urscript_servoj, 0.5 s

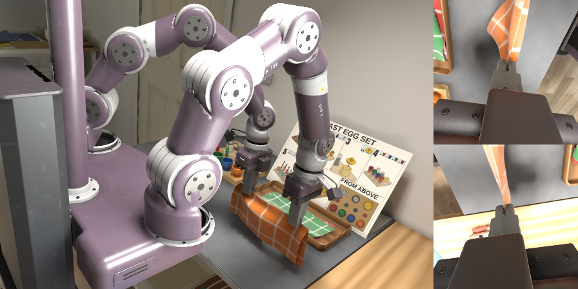R joints 6 18 29 106 1 27 -97, 400 -223 958, 0 1 -100, 100 1 0, 2. L joints -36 31 22 91 0 36 -53, 400 -56 958, 0 0 -100, -100 -1 0, 2. Torso joints 752. Base. Camera -264 -609 1474, 62 66 -42, 76 -64 11
servoj([0.1013, 0.3158, 0.5059, 1.8583, 0.0090, 0.4642, -1.6880]) # right
rq_move(249) # right
servoj([-0.6262, 0.5399, 0.3833, 1.5827, -0.0043, 0.6359, -0.9322]) # left
rq_move(250) # left
set_torso([0.752])
set_base([0.000, 0.000, 0.0000])

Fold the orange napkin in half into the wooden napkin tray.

servoj([0.1010, 0.3038, 0.4958, 1.8604, 0.0081, 0.4885, -1.6870]) # right
rq_move(244) # right
servoj([-0.6264, 0.5314, 0.3760, 1.5823, -0.0049, 0.6551, -0.9318]) # left
rq_move(255) # left
